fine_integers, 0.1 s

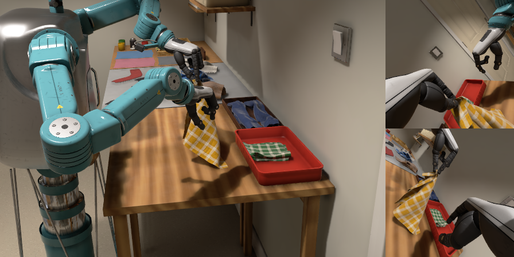R 447 -245 192, 28 19 -94, 77 53 34, 17, tips 15 25 124, 16 69 126, 6 44 74. L 456 -74 266, 28 -19 -94, -77 54 -34, 0, tips 14 -37 125, 17 -51 125, 7 -45 63. Base. Camera 193 -1321 603, 18 91 -37, 98 -21 -3
44667,-24526,19156,13671,26039,4564,1667,1514,2463,12415,1550,6891,12561,648,4368,7403,45637,-7375,26648,-13558,26130,-4551,0,1449,-3732,12546,1664,-5081,12545,652,-4475,6271,0,0,0

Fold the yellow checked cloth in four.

44664,-24520,19156,13673,26039,4557,1677,1528,2438,12418,1543,6906,12560,644,4373,7364,46183,-6312,28664,-14033,25642,-4690,0,1644,-5417,11964,1867,-3781,12045,653,-4476,6259,4,-1,0
